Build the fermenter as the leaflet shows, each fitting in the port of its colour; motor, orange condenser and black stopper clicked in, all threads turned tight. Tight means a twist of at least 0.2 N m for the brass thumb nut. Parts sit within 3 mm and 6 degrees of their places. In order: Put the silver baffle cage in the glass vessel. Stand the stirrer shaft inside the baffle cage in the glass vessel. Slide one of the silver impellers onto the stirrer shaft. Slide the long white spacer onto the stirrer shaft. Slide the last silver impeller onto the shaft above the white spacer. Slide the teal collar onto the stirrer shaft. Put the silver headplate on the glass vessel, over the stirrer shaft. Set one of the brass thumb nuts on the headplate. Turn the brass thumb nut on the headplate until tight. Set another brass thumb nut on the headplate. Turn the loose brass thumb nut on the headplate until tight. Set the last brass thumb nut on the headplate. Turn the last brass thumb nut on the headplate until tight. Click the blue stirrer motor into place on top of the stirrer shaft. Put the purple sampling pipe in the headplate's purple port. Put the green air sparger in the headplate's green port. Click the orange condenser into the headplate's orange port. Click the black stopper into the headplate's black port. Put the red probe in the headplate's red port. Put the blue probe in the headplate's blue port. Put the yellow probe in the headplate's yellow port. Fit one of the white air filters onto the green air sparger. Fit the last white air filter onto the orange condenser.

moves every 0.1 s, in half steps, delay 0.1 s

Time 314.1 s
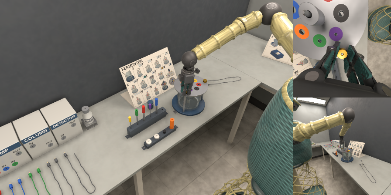C543 R554730511500600500512500401022e659626543

R500498500500604498500e492480492
R500498500502604498500
R500498500502604500500e489474488
R500498500502604500500
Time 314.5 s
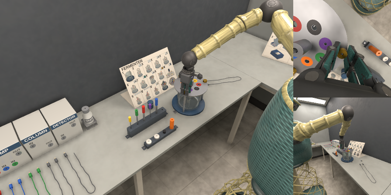C543 R554730511500600499437499422022e657621541

R502498500500604500500e491472486
R500498500502604498500e489474486
R500498500502602498500
R500498500500584500500e489474486
